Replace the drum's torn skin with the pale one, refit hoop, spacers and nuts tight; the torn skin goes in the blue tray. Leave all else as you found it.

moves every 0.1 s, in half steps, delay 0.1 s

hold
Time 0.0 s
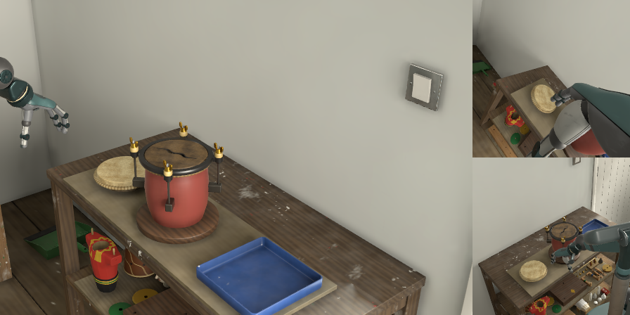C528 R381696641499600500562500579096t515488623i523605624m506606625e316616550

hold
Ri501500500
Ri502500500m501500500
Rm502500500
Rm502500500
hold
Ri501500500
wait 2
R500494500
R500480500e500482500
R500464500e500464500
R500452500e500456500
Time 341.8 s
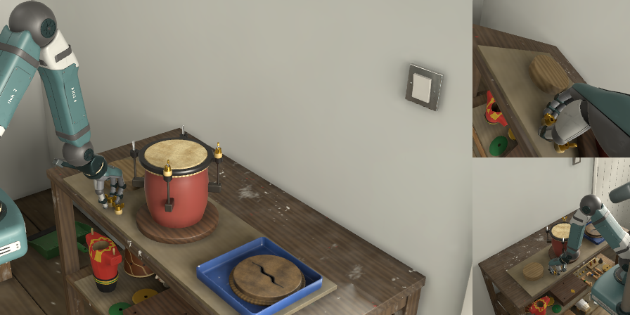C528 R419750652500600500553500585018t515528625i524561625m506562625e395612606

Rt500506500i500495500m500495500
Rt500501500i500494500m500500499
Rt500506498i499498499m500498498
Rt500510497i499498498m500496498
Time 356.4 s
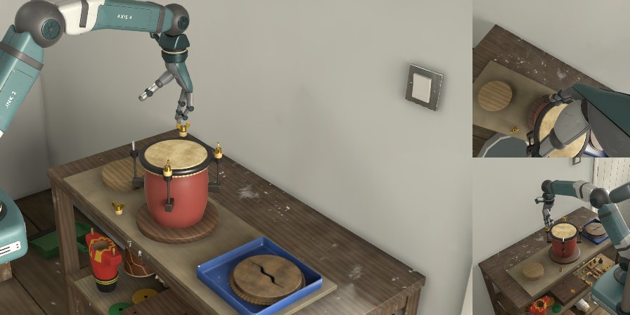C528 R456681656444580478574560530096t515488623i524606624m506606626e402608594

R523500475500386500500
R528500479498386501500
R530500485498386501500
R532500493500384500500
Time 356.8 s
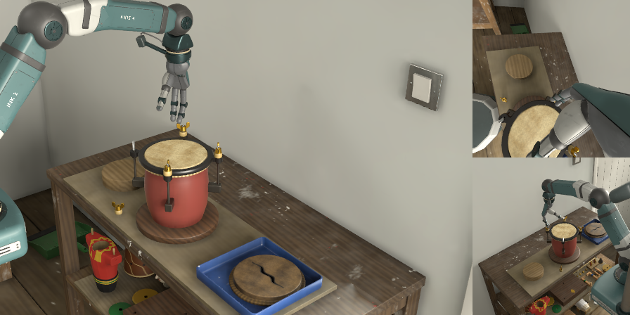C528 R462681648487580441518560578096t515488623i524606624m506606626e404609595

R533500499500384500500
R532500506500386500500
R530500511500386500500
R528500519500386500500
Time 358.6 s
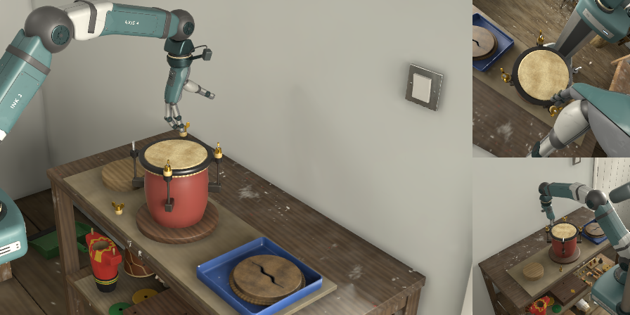C528 R477686661551580532433560457096t515488623i524606624m506606626e405612598

hold
hold
R494500496500544500500
R490500494500590500500
R488500490500608500500
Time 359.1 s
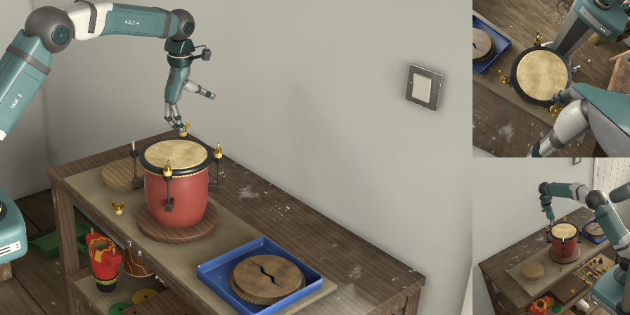C528 R477685660554580525428560466096t515488623i524606624m506606626e405612598

R488500486500612500500
R486500487500612500500
R484500490500612500500m498500500
R481502494500612500500
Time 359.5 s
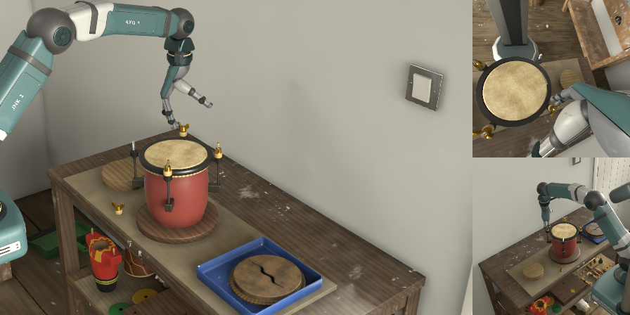C528 R474685656556580477426560530096t515488623i524606624m508607625e406614600

R482502496500612500500
R482500500502612499500m498499500
R482500505502612499500
R484500508500612500500
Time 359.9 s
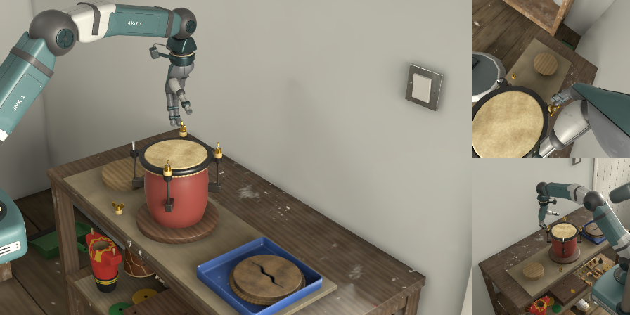C528 R468685654521580443472560575096t515488623i524606624m507607625e407615600

R488500511500612500500m497499500
R491500513500612500500
R491500513500612500500
R495502516502612499500m498498500
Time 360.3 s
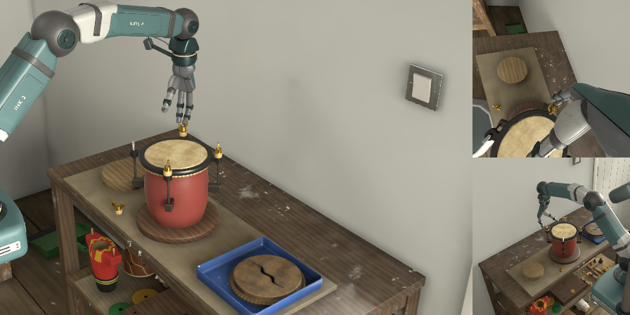C528 R463685657472580446537561571096t515488623i524606624m506607625e408615600

R499500516502612499500
R501500515500612500500
R503500514500612500500
R506500512500612500500
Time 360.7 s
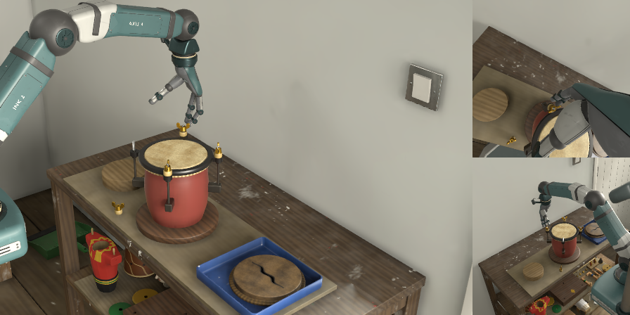C528 R462686662442580485577560520096t515488623i524606624m506607625e407614599

R510500511500612500500m499498501
R512500510500612500500
R513500509500612500500
R513500504500612500500
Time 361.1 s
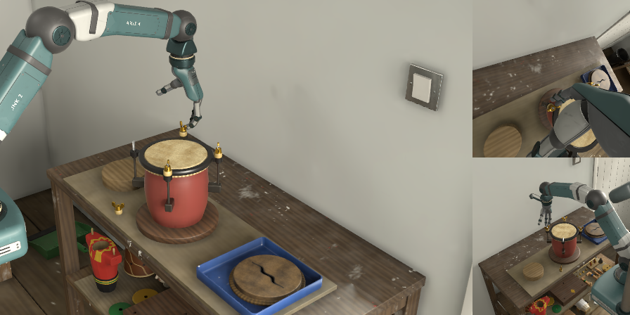C528 R464686667450580533567560456096t515488623i524606624m506606625e406612598

R514500502498612501500
R515500499499612503500
R514500497500612500500
R512500494500612500500
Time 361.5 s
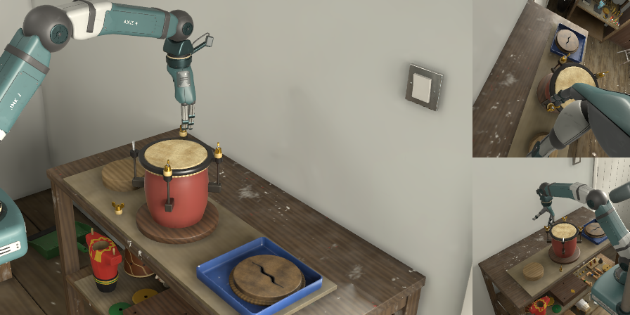C528 R470686668491580560512560421096t515488623i524606624m506606625e405612598

R510500493498604501500m498500500
R504500495498564501500
R501500497500524500500
hold
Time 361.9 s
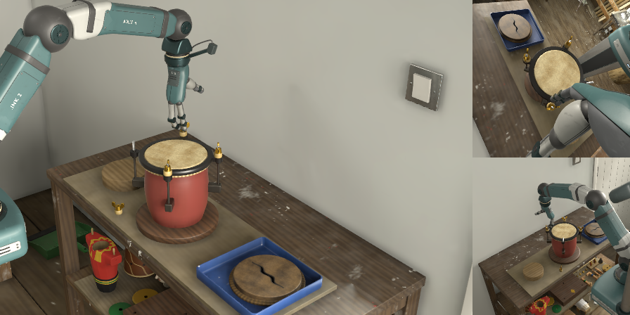C528 R474686667531580552459560432096t515488623i524606624m506606625e405612599

R498500501
R497498504500494500500
R490486503500462500500m499499500
R482474505500426500500
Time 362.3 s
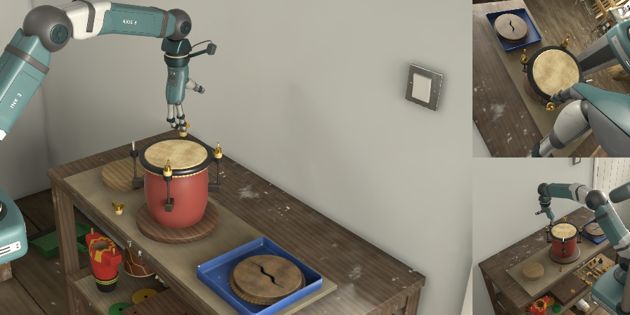C528 R474686667531580552459561432096t515488623i524606624m506607625e404612598

R474474506500402500500m500499500
R471486506500392500500m501500500
R470496502500388500500m501501500
R469498496500386500500
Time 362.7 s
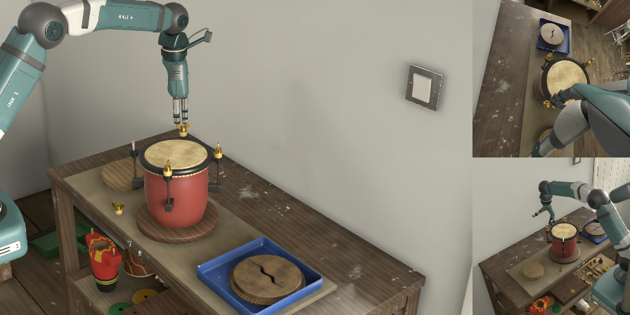C528 R467681668493580560510560421096t515488623i524606624m505606625e403610596

R470498489500386500500
R473500482500386500500
R477500476500384500500
R481500472500384500500
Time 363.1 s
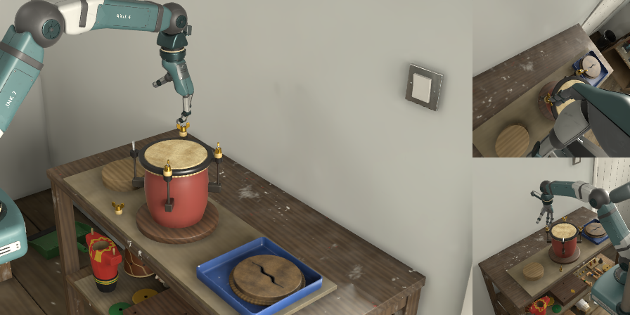C528 R459681665450580534566560456096t515488623i524606624m506606625e402608595

R489498470500384500500
R497500468500386500500
R503500467500386500500
R510500466500386500500
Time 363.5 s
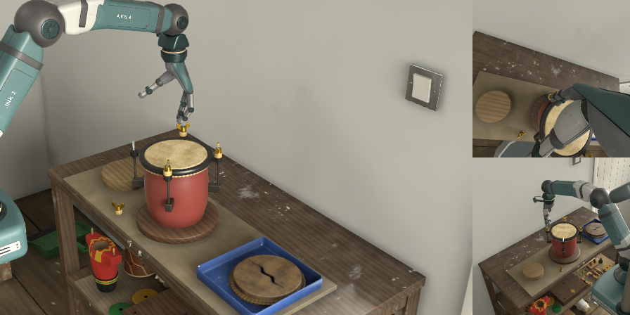C528 R456681657442580484577560522096t515488623i524606624m506606625e402608594

R516500469500386500500
R522500473498386501500
R528500479498386501500
R530500485500386500500
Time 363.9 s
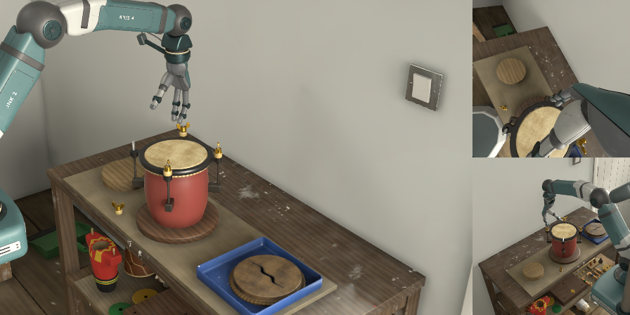C528 R460681649474580446534560572096t515488623i524606624m506606625e403609594

R532500493500384500500
R533500499500384500500
R533500508500386500500
R531500513500386500500
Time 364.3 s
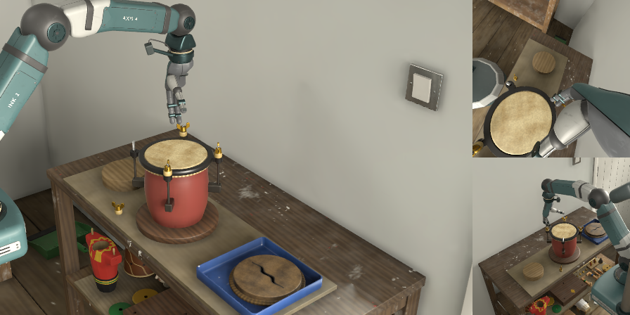C528 R469681647525580445467560573096t515488623i524606624m506606625e405610595

R525500519500386500500
R522500525500386500500
R516504528500386500500
R511510530500386500500
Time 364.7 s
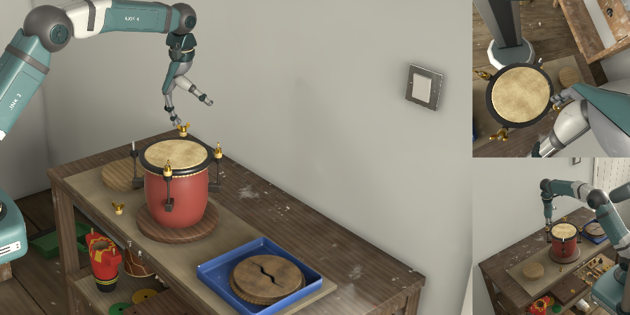C528 R476681652558580483424560523096t515488623i524606624m506606625e406612597

R504520529500394500500
R498526526500410500500
R497518515500446500500
R498506505
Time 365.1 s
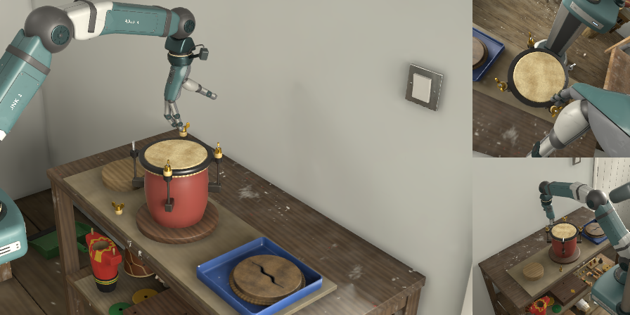C528 R477685660553580528429560463096t515488623i524606624m506606625e406612598

hold
hold
R496500497500546500500
R492500493500590500500
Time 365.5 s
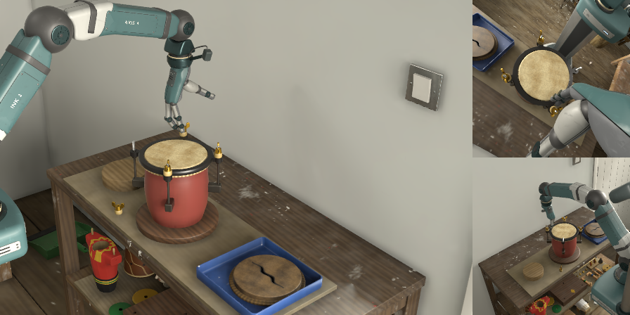C528 R477686661551580532433560457096t515488623i524606624m506606625e406612598

R487500488500608500500
R486500487500610500500
R485500488500612500500
R484500490500612500500
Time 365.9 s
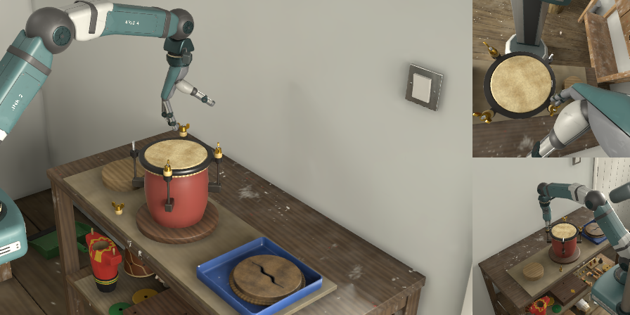C528 R475686657559580490421560514096t515488623i524606624m507606625e406613599

R481500494500612500500
R481500498500612500500
R483502502500612500500
R484502504502612499500m498500500
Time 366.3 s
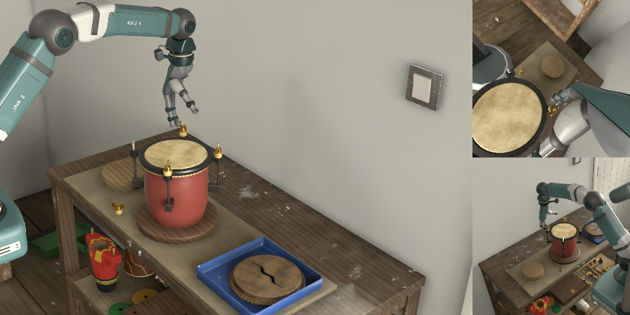C528 R470686654532580449457560567096t515488623i524606624m507607625e407615600

R484500508502612499500
R486500512500612500500
R489500514500614500500m498499500
R492500515500612500500
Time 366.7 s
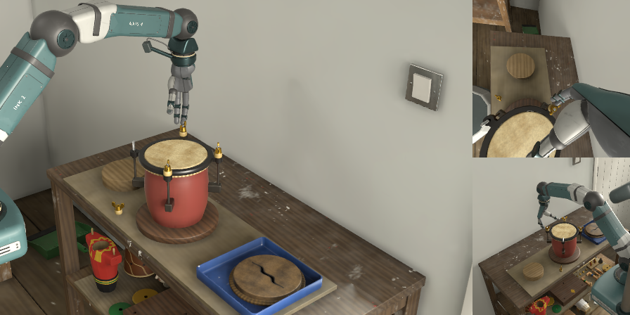C528 R464686656484580442521560577096t515488623i524606624m507607625e408615601

R496500513502612499500m497499500
R498500514502612499500
R501500515500612500500
R504500516500612500500
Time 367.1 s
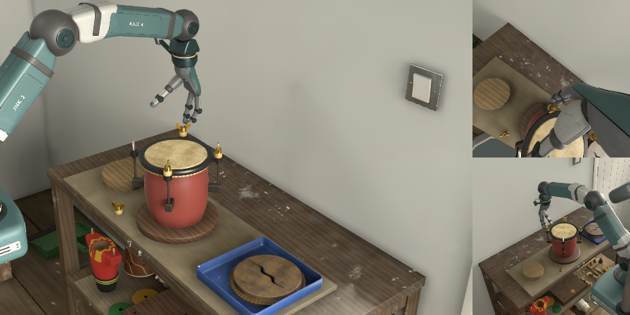C528 R461686660446580473572560536096t515488623i524606624m506607625e407614599

R507500514500612500500
R510500511500612500500m498498501
R513500509500612500500
R513500507500612500500
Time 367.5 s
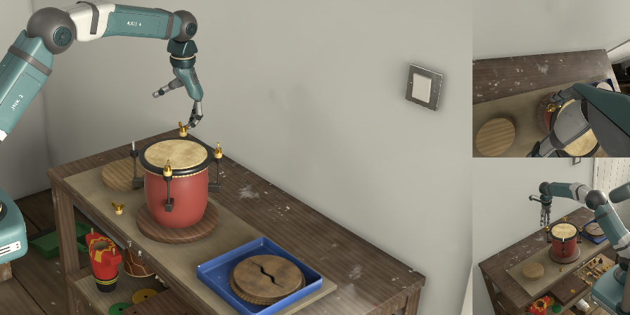C528 R463686665442580516577560479096t515488623i524606624m506607625e406613598

R513500504498612501500m499499500
R514500502498612501500
R515500499500612500500
R513500495500612500500
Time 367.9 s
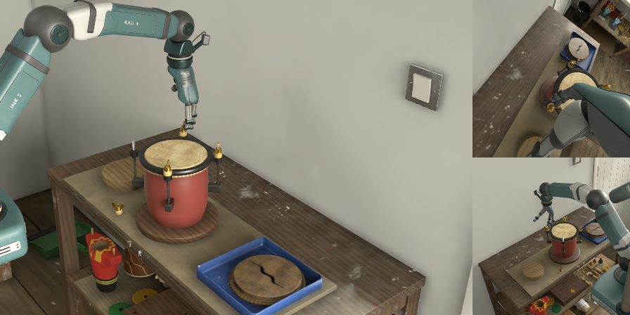C528 R468686668479580557528560425096t515488623i524606624m506606626e405612597

R512500492498612501500
R510500493498604501500m498500500
R504500495500566500500
R499500498500524500500
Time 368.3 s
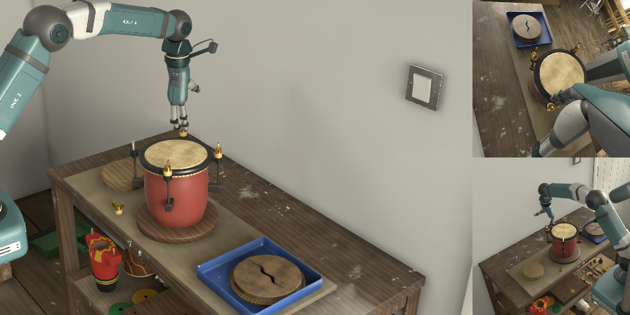C528 R473686667527580554465560428096t515488623i524606624m506606625e405612598

hold
hold
R490486503500462500500
R482472505500424500500
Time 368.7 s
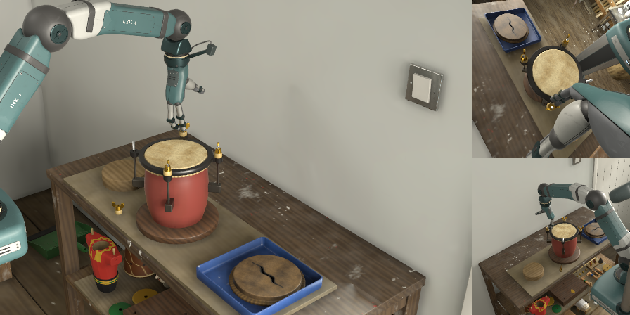C528 R474686666532580551458561433096t515488623i524606624m506606625e404612598

R474474506500400500500m500499500
R471486506500390500500m501500500
R470496502500388500500
R469498496500386500500m501500500
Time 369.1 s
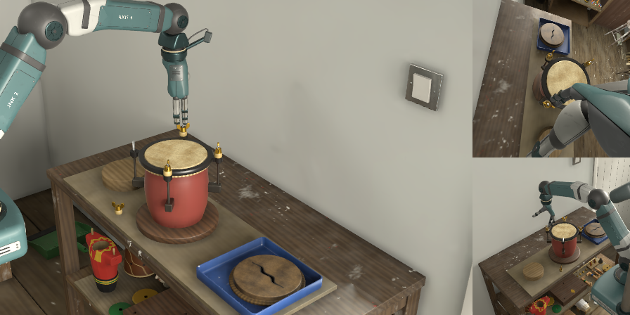C528 R467681668493580560510560421096t515488623i524606624m505606625e403610596

R470498489500384500500
R473500482500384500500m501500500
R477502476500386500500
R482500473500386500500
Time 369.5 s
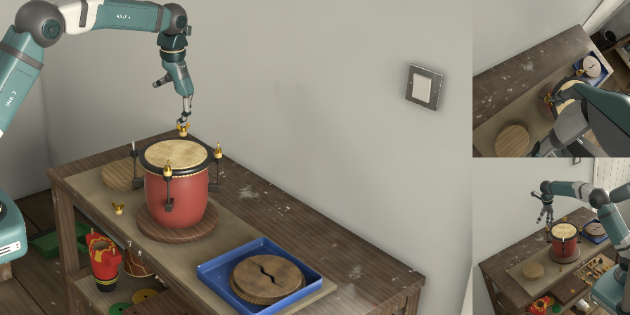C528 R459681665450580533567560456096t515488623i524606624m506606625e402608595

R489498470500386500500
R496498466500386500500
R503500467500386500500
R510500468500384500500
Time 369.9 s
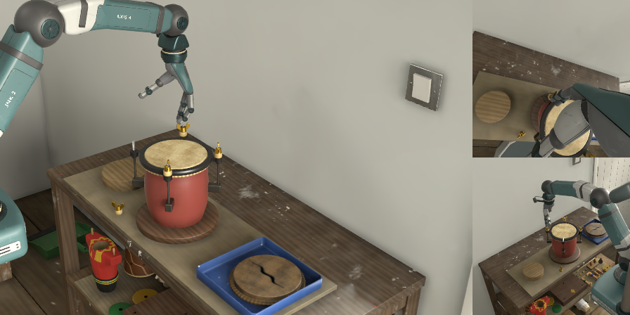C528 R456681657442580484577560521096t515488623i524606624m507606625e402608594

R516500469498384501500
R522500473498386501500
R528500479500386500500
R530500485500386500500
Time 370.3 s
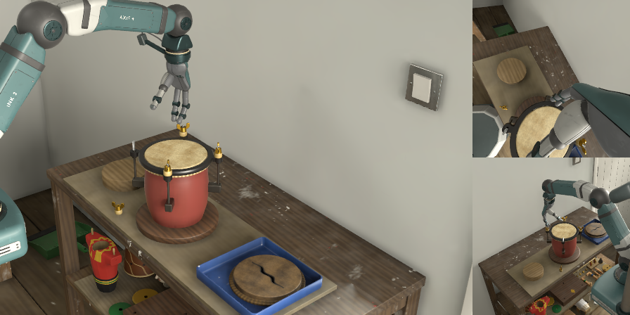C528 R460681649474580446534560572096t515488623i524606624m507606625e403609594

R532500493500386500500
R533500499500386500500
R532500506500384500500
R530500511500386500500
